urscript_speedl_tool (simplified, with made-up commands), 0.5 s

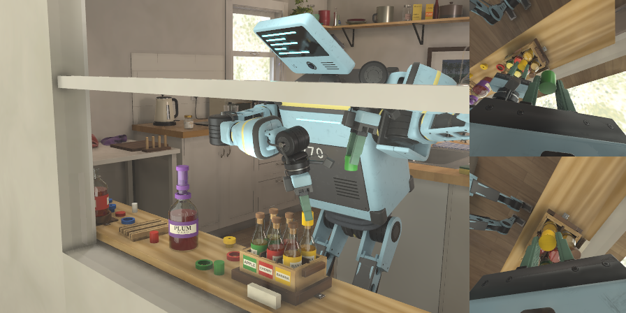R 201 390 1294, 22 97 0, -1 0 -100, 31. L 294 219 1204, -21 98 -2, 8 0 -100, 31. Base. Camera 599, 0 18 98, 100 0 0

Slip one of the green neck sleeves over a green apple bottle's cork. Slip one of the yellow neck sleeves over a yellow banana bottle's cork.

right: speedl(in_tool([-0.006, 0.001, 0.026, 0.00, 0.00, 0.00]), a=5)
right: rq_move(188)
left: speedl(in_tool([0.000, 0.000, 0.000, 0.00, 0.00, 0.00]), a=5)
left: rq_move(189)
set_base([0.000, 0.000, 0.000])
